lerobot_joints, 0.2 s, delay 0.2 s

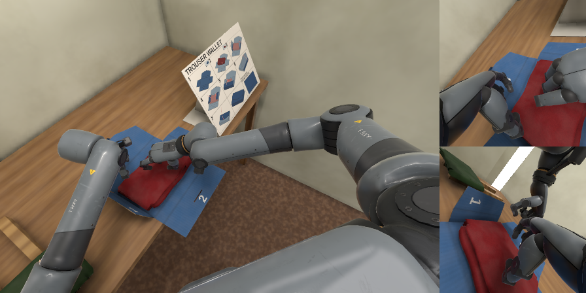R joints 50 43 -82 97 66 -12 -12, 533 47 64, 16 30 -94, 25 91 33, 29, tips 17 15 108, 27 78 109, 6 44 75, -13 40 66. L joints 14 19 -25 103 13 -85 43, 548 146 92, -23 -14 -96, -96 -13 25, 29, tips 17 -15 108, 27 -77 109, 6 -44 75, -13 -41 67. Torso joints 744. Base. Camera 119 -25 689, 55 -20 -81, -34 -94 0
{"right_j1.pos": 50.0, "right_j2.pos": 42.9, "right_j3.pos": -81.6, "right_j4.pos": 96.9, "right_j5.pos": 65.7, "right_j6.pos": -12.1, "right_j7.pos": -11.9, "right_grip.pos": 30, "right_thumb_x.pos": 17.3, "right_thumb_y.pos": 15.1, "right_thumb_z.pos": 107.8, "right_index_x.pos": 26.8, "right_index_y.pos": 77.5, "right_index_z.pos": 108.6, "right_middle_x.pos": 5.6, "right_middle_y.pos": 44.0, "right_middle_z.pos": 75.1, "right_ring_x.pos": -13.1, "right_ring_y.pos": 40.3, "right_ring_z.pos": 66.4, "left_j1.pos": 14.1, "left_j2.pos": 18.9, "left_j3.pos": -25.4, "left_j4.pos": 102.8, "left_j5.pos": 13.3, "left_j6.pos": -85.0, "left_j7.pos": 42.9, "left_grip.pos": 30, "left_thumb_x.pos": 17.1, "left_thumb_y.pos": -15.1, "left_thumb_z.pos": 107.7, "left_index_x.pos": 26.8, "left_index_y.pos": -77.5, "left_index_z.pos": 108.8, "left_middle_x.pos": 5.6, "left_middle_y.pos": -43.8, "left_middle_z.pos": 75.0, "left_ring_x.pos": -13.1, "left_ring_y.pos": -40.7, "left_ring_z.pos": 67.1, "t1.pos": 743.9, "forward.pos": 0.0, "left.pos": 0.0, "turn_left.pos": 0.0}

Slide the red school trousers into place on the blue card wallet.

{"right_j1.pos": 55.1, "right_j2.pos": 46.8, "right_j3.pos": -82.6, "right_j4.pos": 100.8, "right_j5.pos": 102.9, "right_j6.pos": -16.3, "right_j7.pos": -50.9, "right_grip.pos": 30, "right_thumb_x.pos": 17.3, "right_thumb_y.pos": 15.0, "right_thumb_z.pos": 107.7, "right_index_x.pos": 26.8, "right_index_y.pos": 77.6, "right_index_z.pos": 108.6, "right_middle_x.pos": 5.6, "right_middle_y.pos": 44.3, "right_middle_z.pos": 74.7, "right_ring_x.pos": -13.1, "right_ring_y.pos": 40.2, "right_ring_z.pos": 65.9, "left_j1.pos": 17.5, "left_j2.pos": 15.0, "left_j3.pos": -23.2, "left_j4.pos": 95.9, "left_j5.pos": 13.1, "left_j6.pos": -86.8, "left_j7.pos": 50.0, "left_grip.pos": 30, "left_thumb_x.pos": 17.5, "left_thumb_y.pos": -14.9, "left_thumb_z.pos": 107.6, "left_index_x.pos": 26.6, "left_index_y.pos": -77.5, "left_index_z.pos": 108.9, "left_middle_x.pos": 5.6, "left_middle_y.pos": -43.3, "left_middle_z.pos": 74.8, "left_ring_x.pos": -13.1, "left_ring_y.pos": -40.7, "left_ring_z.pos": 67.5, "t1.pos": 743.9, "forward.pos": 0.0, "left.pos": 0.0, "turn_left.pos": 0.0}
